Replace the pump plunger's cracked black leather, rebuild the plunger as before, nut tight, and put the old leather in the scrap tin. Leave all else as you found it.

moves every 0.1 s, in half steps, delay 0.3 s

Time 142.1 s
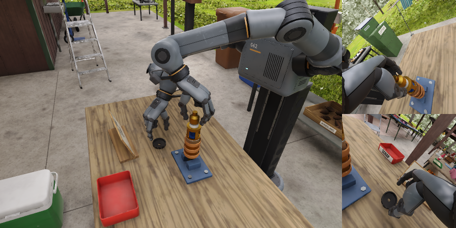C535 R486641415508600494424502435045t517504624i527588625m506544575r487541566e509593523 L519601387500600501403500525033t517479624i526428624m506429625r487460566e580533407

L501500498t500500499i500501500m500501500
Lt501487497i500505499m500506498r500500499
L501500498500504500500t503471490i499512496m500513494r500500497
L500498500500512500500t505461483i499518494m500518491
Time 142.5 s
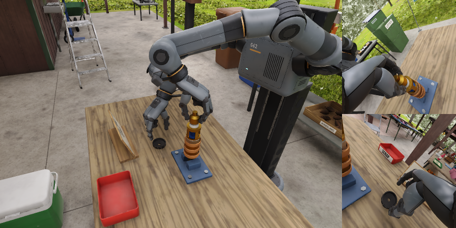C535 R486640415508600494424502435045t517504624i527588625m506544575r487541566e509593523 L519601388500600501402500520027t517476624i526431625m506433625r487460566e579534409

L502498501500534500500t504464485i499516495m500516492r500500497
L502498501499570502500t504466486i499517495m500517493r500500497e529450508
L502498501499598502500t503470489i499515496m500516494r500500497
L504498501500610500500t503474491i499513497m500513495r500500497
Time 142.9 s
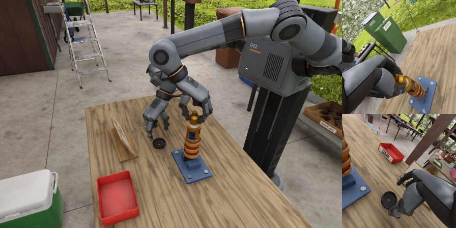C535 R486641415508600494424502435045t517504624i527588625m506544575r487541566e509593523 L519601388500600501405500531022t517472623i525433624m506434624r487460563e580532409

L502498501500612500500t502479493i499510497m500511496r500500497e566436487
L502500499500610500500t502485496i499507498m500508497e575448466
L502500501502610501500t501490498i500504499m500505498r500499498e582466441
L502500501502610501500t501492499i500503500m500504499r500499498e588486420
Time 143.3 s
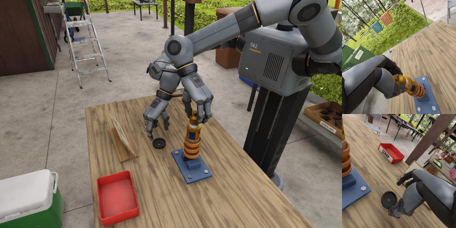C535 R486640415508600494424502435045t517504624i527588625m506544575r487541566e509593523 L519601388500600501454499589022t517473623i525433624m506434624r487460560e591518408

L502500501502610501500t500491498i500504499e591506406
L502500501501610502500t500488497i500506499m500506498r500499499e592530396
L500502500501610502500t500490497r500498499e591550398
L500500500502610501500t500489497
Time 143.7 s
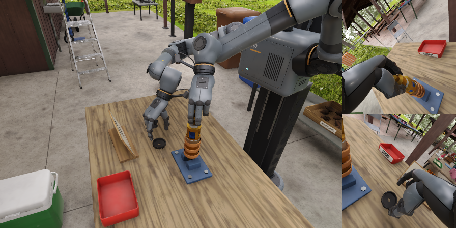C535 R486640415508600494424502435045t517504624i527588625m506544575r487541566e509593523 L519601388501600501534499594024t517473624i525432625m506433625r487459557e609515392

L502500501502606501500t501488497i500507498m500508497
L502500501502594501500t501487497
L502500501502584501500
L500500500502578501500t501486496i499508498m500509497e515546467
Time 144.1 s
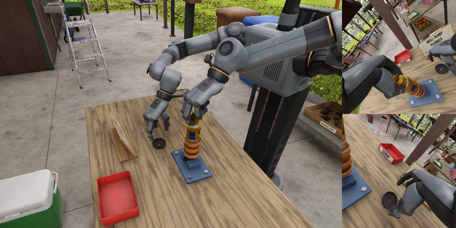C535 R486640415508600494424502435045t517504624i527588625m506544575r487541566e509593523 L520601387500600500591500540024t517473623i525432625m506433625r486457556e626524375

L499500502502576501500t501484496e505568458
L500500500500576500500e492578459
L500500500501582498500e476584465
L500500500501592498500e457584474
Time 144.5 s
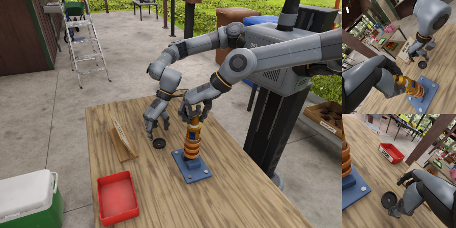C535 R486640415508600494424502435045t517504624i527588625m506544575r487541566e509593523 L519601387500600500599500489023t516473623i525433624m506434625r486457556e630530370

L500500500502602501500t502486496m500508497
L499500502502608501500i500506498
L499500502500612500500t502487497e400536525
L499500502500612500500
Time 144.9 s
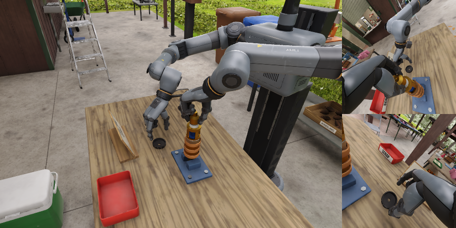C535 R486640415507600494424502435045t517504624i527588625m506544575r487541566e509593523 L519601387500600500573500432023t516473623i525433624m506434625r486457556e625547363

L499500502500612500500t501483495i499508498m500509497e392516554
L501500502498612499500t501481494
L501500502498602499500i499509498m500509497e412500567
L501500502498580499500i499508498e437486558
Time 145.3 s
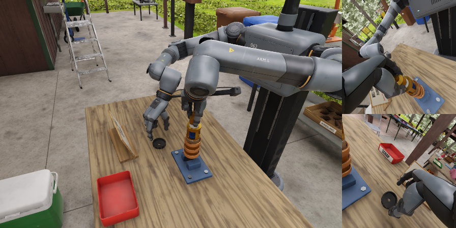C535 R486640415508600494424502435045t517504624i527588625m506544575r487541566e509593523 L519601387499600502490502401023t517473623i525433624m506434624r486457556e600557370

L501500504498564499500t502481495e455456560
L501500504496558499500e457432575
L501500502496556501500t502481495i500506499m500507498e458428586
L502500501498556501500e463442592
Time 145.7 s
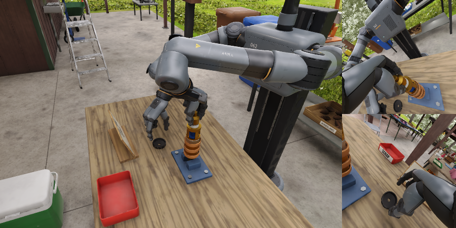C535 R486640415508600494424502435045t517504624i527588625m506544575r487541566e509593523 L519601387499600503433502426023t516474623i525434624m506435624r486457556e586554383

L500498500498556501500t501482495i500505499m500506498e470462581
L500498500496556499500t500484496m500505498
L502498499496550499500t500492498i500503499m500503499
L502498499498538501500t499500500i500501500m500501500
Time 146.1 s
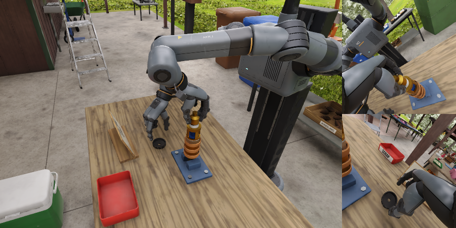C535 R486641415508600494424502435045t517504624i527588625m506544575r487541566e509593523 L519601388499600503411501454023t517474623i525434624m506435624r486457556e579544397

L502498499498516501500t500501500i500499500m500499500
L501498498496494501500t500502500i500499500m500498500
L501500498496462499500t500501500i500498500m500497500e497510497
L501500498498424499500t500502500i500497500m500497500
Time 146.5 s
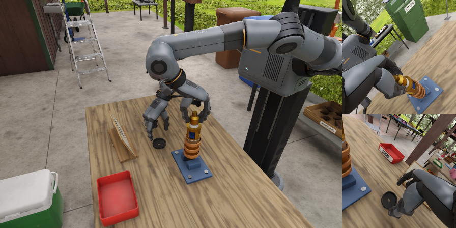C535 R486640415508600494424502435045t517504624i527588625m506544575r487541566e509593523 L519601388500600503401500484026t518476624i525433624m506435625r486457556e578541403

L501500496500398500500t500506500i501493500m500492500r500501504e529512439
L502500494500388500500t500505500i501493500r500503506e555508409
L504498493500386500500t499503500i500496500r500502507e577500398
L505498497500388500500r500501506e595496399
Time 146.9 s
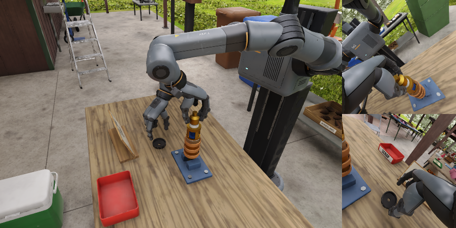C535 R486640415508599493424502435045t517504624i527588625m506544575r487541566e509593523 L519601388500600501420500440032t517479624i526429625m506430625r486457557e579543397

L502496499500388500500r500500504e608500405
L502496501499388502500r500500503e616508413
L502498501499386502500e620506431
L502496501499388502500
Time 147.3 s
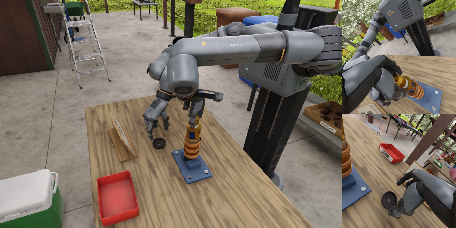C535 R486640415508600494424502435045t517504624i527588625m506544575r487541566e509593523 L519601388500600501479501402040t517482624i526425625m506425625r487460564e592543381

L502496501499392502500
L499496502499396502500e575442506
L499498504499404502500
L501498504499416504500e536426536
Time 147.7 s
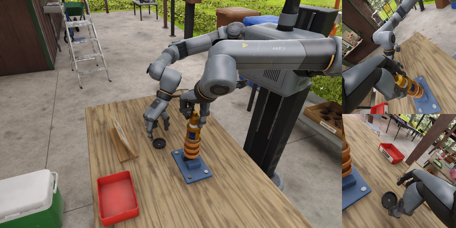C535 R486640415508600494424502435045t517504624i527588625m506544575r487541566e509593523 L520601387501600501566500425040t516482624i526425625m506425625r487460566e620540367

L501500502498424501500
L501498502498428501500e495414571
L501498504499432502500
L501496502499434502500e482440566
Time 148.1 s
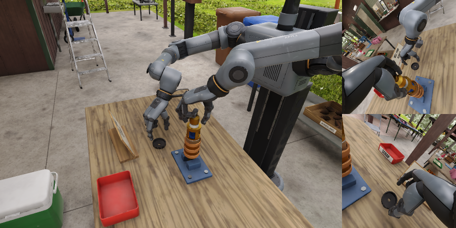C535 R486640415508600494424502435045t517504624i527588625m506544575r487541566e509593523 L519601388501600501598500480040t516482624i526425625m506425625r487460566e627525374

L502498501498432499500e486476529
L500502500500418500500e482508497
L498502499499400502500e465526482
L496498499499390502500e444528491
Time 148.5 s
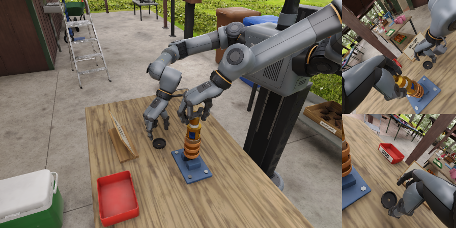C535 R486640415508600494424502435045t517504624i527588625m506544575r487541566e509593523 L520601388500600500595499530040t516482624i526425625m506425625r487460566e624513386

L498498501500388500500
L499500504501388498500
L499500504501388498500
L499502502500388500500e414516558
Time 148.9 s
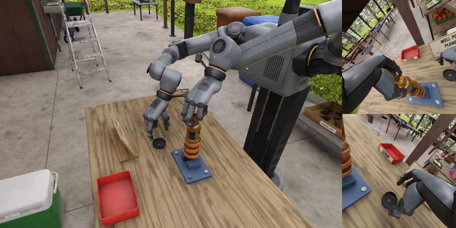C535 R486640415507600494424502435045t517504624i527588625m506544575r487541566e509593523 L519601387499600501556500583040t516482624i526425625m506425625r487460566e617517384

L500502500501388498500
L499500502501388498500e422536552
L499502502501388498500e427544547
L499502502501390498500
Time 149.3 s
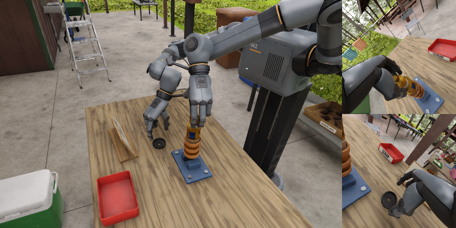C535 R486640415507600494424502435045t517504624i527588625m506544575r487541566e509593523 L519601387499600501467499594040t516482624i526425625m506425625r487460566e595521398

L499500502502392501500t500498500i500501500m500502500
L502500501502418501500t500495500i500505500m500505500e461540521
L502502499501454498500t500495500m500505500e474518535
L499498502500482500500t500495500i500505500m500505500
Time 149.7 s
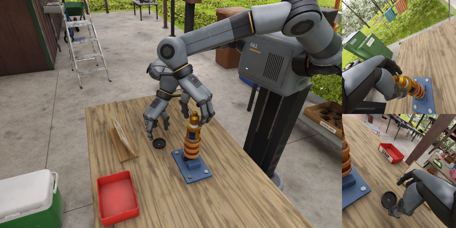C535 R486640415508600494424502435045t517504624i527588625m506544575r487541566e509593523 L519601388499600501409499541040t516482624i526425625m506425625r487460566e582531404

L499496504500494500500t500496500i500505500m500505500
Lt500496500
Li500501499m500501499
L501502498t501486496i500506498m500505497r500500498
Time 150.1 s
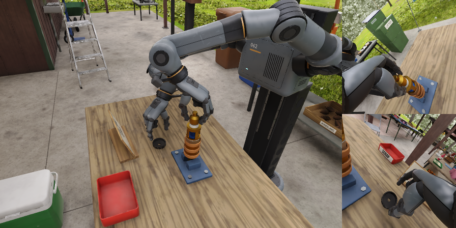C535 R486640415508600494424502435045t517504624i527588625m506544575r487541566e509593523 L519601388500600501402499520029t517477624i526430625m506431625r487460566e579534408

Lt503475492i499512497m500510496r500500497
L500500500500504500500t504470489i499515496m500513495
L502498499500512500500t504471488i499516495r500500497
L502498499499534502500t503477491i499513496m500509496r500500497e512474509
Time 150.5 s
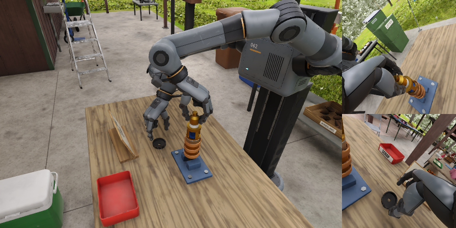C535 R486640415508600494424502435045t517504624i527588625m506544575r487541566e509593523 L519601388500600501402500520022t516472623i525432624m506435623r487460565e579534408

L502500499499570502500t502484495i499509498m500505498
L501498498500598500500t503485496i499508498r500500497
L500498500500610500500t503486496e557432497
L500500500502612501500t503485496r500499497
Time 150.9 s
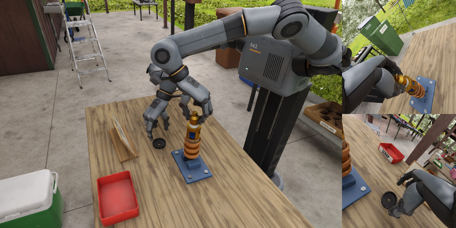C535 R486640415508600494424502435045t517504624i527588625m506544575r487541566e509593523 L519601388500600501411499545021t516472623i525432624m506436623r487459561e582529410

L500500500502612501500t503484495i499509498
L500500500499610502500t503482495m500506498r500499498e582464441
L500500500501610502500t503480494i499512497m500509497r500499498e588486418
L500500500502610501500e590508404
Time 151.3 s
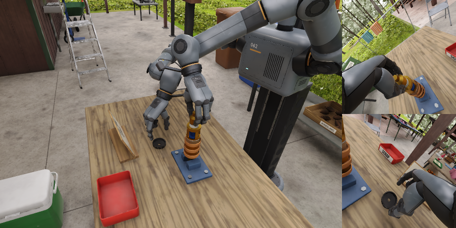C535 R486640415508600494424502435045t517504624i527588625m506544575r487541566e509593523 L519601388500600501473499596022t516473623i525432624m506436623r487459558e595516406

L500500500502610501500r500499499e591530398
L499500502502610501500t502481495m500508498e591548400
L501500502502610501500
L501500502499606502500t502483495i499511497
